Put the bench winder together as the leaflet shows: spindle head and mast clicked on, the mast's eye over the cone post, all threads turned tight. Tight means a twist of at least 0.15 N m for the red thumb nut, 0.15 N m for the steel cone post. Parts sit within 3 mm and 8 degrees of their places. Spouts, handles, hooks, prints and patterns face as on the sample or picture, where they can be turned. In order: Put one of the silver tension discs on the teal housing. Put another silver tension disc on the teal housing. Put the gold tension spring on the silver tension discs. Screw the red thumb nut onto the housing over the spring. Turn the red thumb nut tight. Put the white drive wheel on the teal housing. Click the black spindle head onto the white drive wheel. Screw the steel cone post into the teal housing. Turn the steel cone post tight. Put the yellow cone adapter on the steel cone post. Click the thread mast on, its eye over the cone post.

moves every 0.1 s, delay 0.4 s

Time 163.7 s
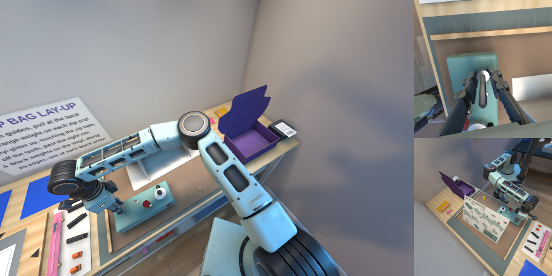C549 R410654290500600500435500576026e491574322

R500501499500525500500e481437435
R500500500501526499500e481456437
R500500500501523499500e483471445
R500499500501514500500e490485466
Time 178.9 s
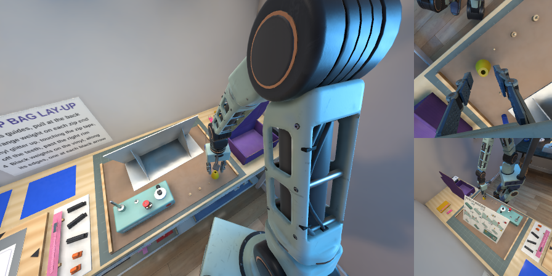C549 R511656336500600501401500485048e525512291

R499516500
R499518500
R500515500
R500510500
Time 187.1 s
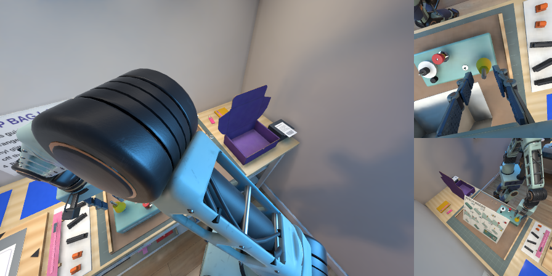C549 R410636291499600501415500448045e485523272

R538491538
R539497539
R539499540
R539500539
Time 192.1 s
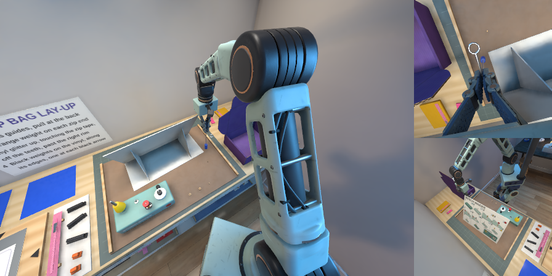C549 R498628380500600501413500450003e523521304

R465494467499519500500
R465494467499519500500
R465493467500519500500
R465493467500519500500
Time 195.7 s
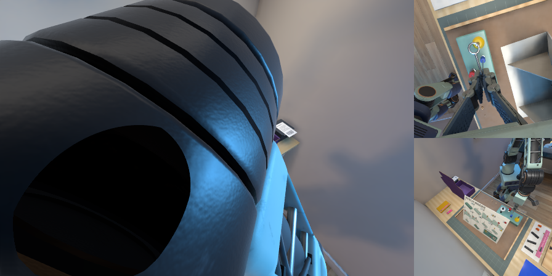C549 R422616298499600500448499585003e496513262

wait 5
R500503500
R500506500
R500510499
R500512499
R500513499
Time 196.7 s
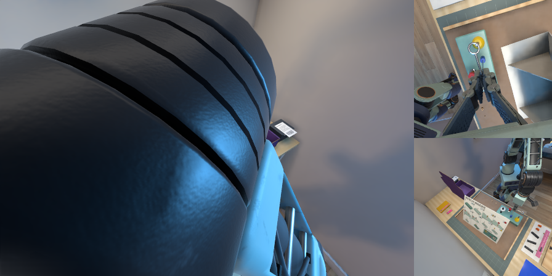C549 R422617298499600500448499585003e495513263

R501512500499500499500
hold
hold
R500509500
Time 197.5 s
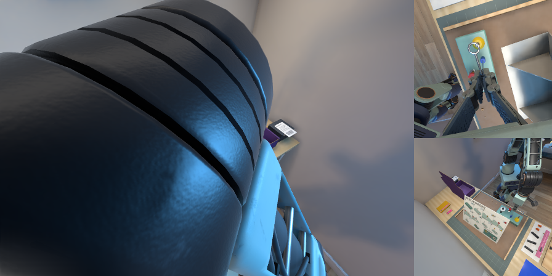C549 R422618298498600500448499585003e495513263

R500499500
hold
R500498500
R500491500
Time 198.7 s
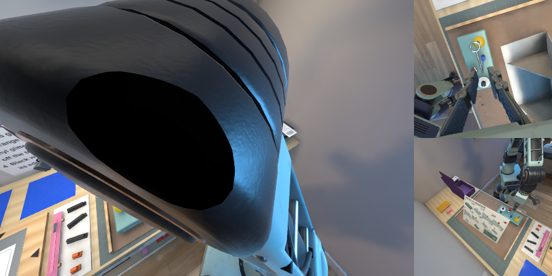C549 R422613298500600500448500585024e498512265

Re506502517
R500500500500500500536e506503517
R502488497e509499509
R505470492
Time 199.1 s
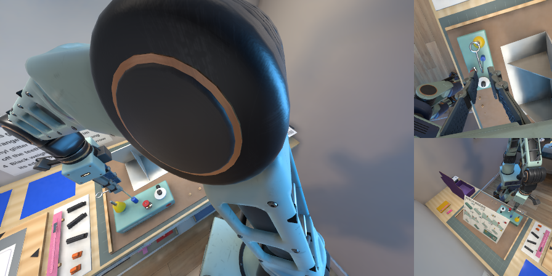C549 R422613298499600500448499585024e500513272

R511465481
R518476469
R519487467
R515492474
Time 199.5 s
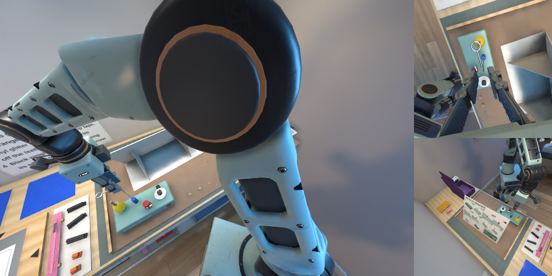C549 R423611297500600500448500586024e504513277

R509496486
hold
hold
R500500500
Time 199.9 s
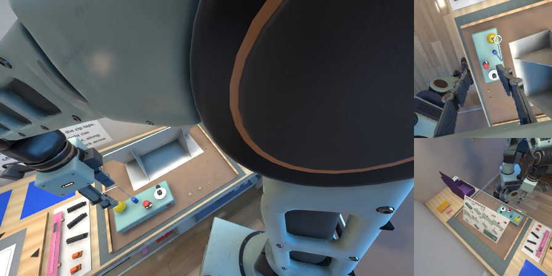C549 R430600285499600501448499585060e512507269

hold
hold
hold
hold
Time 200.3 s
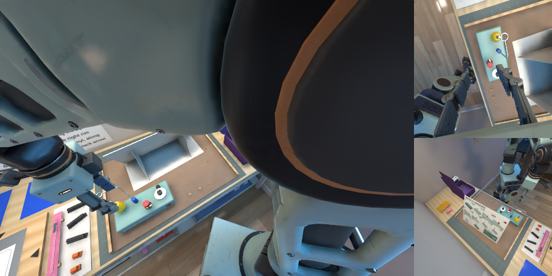C549 R431599283499600500448499586060e515505267

hold
hold
hold
hold
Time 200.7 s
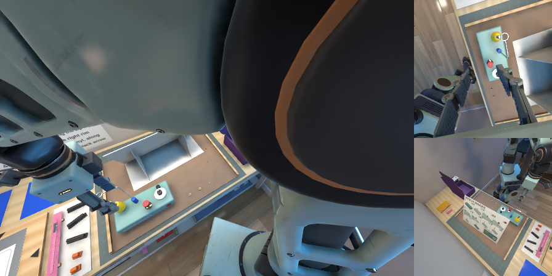C549 R431599283499600500448500586060e515505267

hold
hold
hold
hold
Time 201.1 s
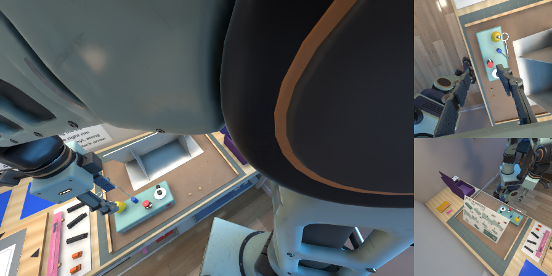C549 R431599283499600500448500586060e515505267

done
